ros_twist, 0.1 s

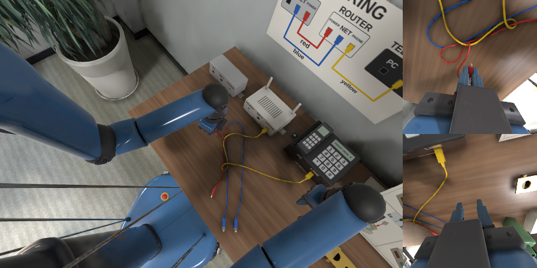R 471 -240 103, 0 0 -100, 1 -100 0, 33. L 402 145 65, 0 0 -100, -95 -31 0, 11. Base. Camera 199 -70 754, 22 30 -93, 81 -59 0

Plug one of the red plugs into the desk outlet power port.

right_twist: {linear: {x: 0.000, y: 0.000, z: 0.000}, angular: {x: 0.00, y: 0.00, z: 0.00}}
right_gripper: {position: 0.033}
left_twist: {linear: {x: 0.155, y: 0.150, z: 0.011}, angular: {x: -0.05, y: 0.08, z: 1.56}}
left_gripper: {position: 0.000}
cmd_vel: {linear: {x: 0.000, y: 0.000}, angular: {z: 0.00}}
